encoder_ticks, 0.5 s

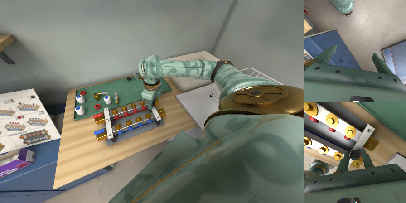R joints 56 62 -56 128 119 -125 -101, 359 -276 992, -1 -1 -100, 41 -91 1, 37. L joints 88 120 -68 137 -118 121 -173, 204 463 1123, 0 1 -100, -50 87 0, 110. Torso joints 377. Base. Head -42 50. Camera 110 -51 1409, 48 -43 -77, -67 -74 0
2680,2752,1412,3506,3398,630,899,37,3046,3409,1276,3604,707,3424,84,110,377,0,0,2048,1571,2616

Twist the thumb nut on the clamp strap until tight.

2602,2720,1506,3505,3425,549,323,33,3046,3408,1274,3604,706,3422,85,110,377,0,0,2048,1571,2616
